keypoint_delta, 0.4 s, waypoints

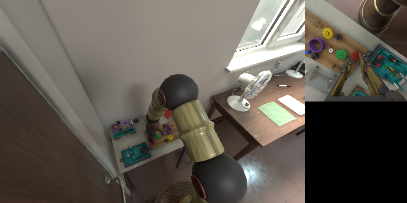R 5 913 456, 0 100 0, -52 0 -85, 25. Camera 977, 0 74 67, 100 0 0

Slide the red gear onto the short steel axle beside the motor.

R500531500
